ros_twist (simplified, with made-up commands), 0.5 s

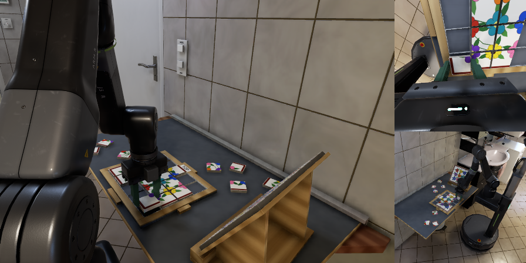R 314 247 56, 0 0 -100, 100 1 0, 51. Base. Camera 74 -270 500, 57 72 -40, 79 -61 4

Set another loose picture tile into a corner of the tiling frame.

twist: {linear: {x: 0.003, y: 0.000, z: -0.001}, angular: {x: 0.00, y: 0.00, z: 0.00}}
gripper: {position: 0.046}
cmd_vel: {linear: {x: 0.000, y: 0.000}, angular: {z: 0.000}}
